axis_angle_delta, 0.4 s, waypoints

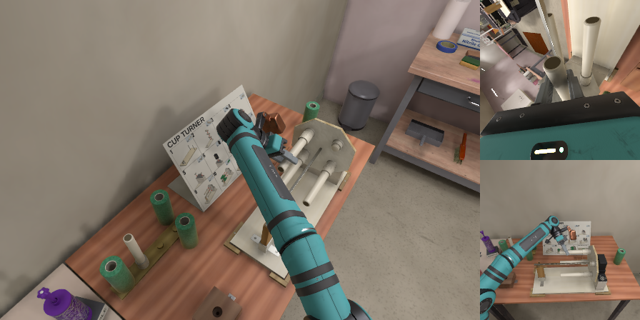R 397 -668 244, -74 -23 -63, 67 -20 -72, 27. Base. Camera 373 -38 948, 19 -63 -76, -95 -31 2

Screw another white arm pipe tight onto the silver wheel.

position: 0.0 0.1 0.1; rotation: 0.23 0.97 -0.07 2.5; gripper: 0.0
base: 0.0 0.0 0.0
